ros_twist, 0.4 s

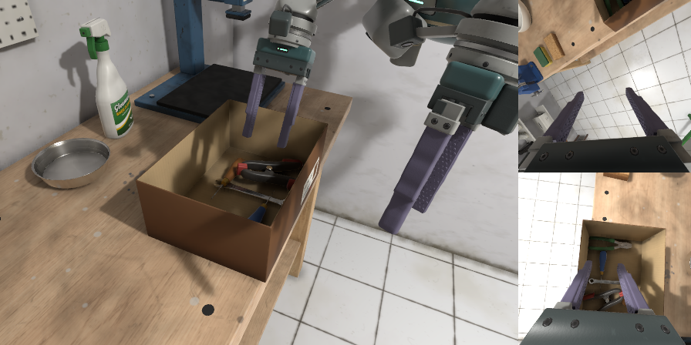R 443 107 1076, 32 28 -91, 70 -71 3, 48. L 396 358 1133, 31 13 -94, -86 -38 -34, 80. Camera 638 529 1368, -32 -72 -62, -93 37 5

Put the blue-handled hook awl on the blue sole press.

right_twist: {linear: {x: 0.000, y: 0.000, z: -0.117}, angular: {x: 0.00, y: 0.00, z: 0.00}}
right_gripper: {position: 0.048}
left_twist: {linear: {x: 0.000, y: 0.000, z: -0.116}, angular: {x: 0.00, y: 0.00, z: 0.00}}
left_gripper: {position: 0.080}
